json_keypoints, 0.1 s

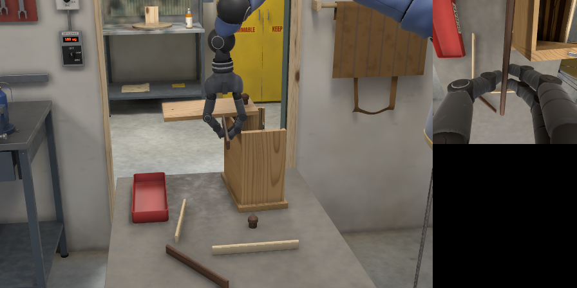R 765 -35 277, -5 1 -100, -99 -13 4, 5, tips 0 -14 176, 15 13 177, -15 13 178. Base. Camera 668 1509 797, 8 -94 -34, -100 -8 -1
{"arm": {"points": [770.2, -36.0, 396.6, 776.9, -33.3, 276.2, 752.5, -36.5, 277.3], "thumb": [0.0, -14.1, 176.4], "index": [15.2, 13.3, 177.3], "middle": [-15.2, 12.8, 178.3]}, "base": [0.0, 0.0, 0.000]}

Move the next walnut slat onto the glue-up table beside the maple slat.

{"arm": {"points": [788.7, -15.1, 354.1, 794.2, -12.5, 233.8, 774.2, -14.4, 234.6], "thumb": [0.0, 0.7, 170.4], "index": [15.2, 4.6, 173.9], "middle": [-15.2, 0.8, 173.8]}}
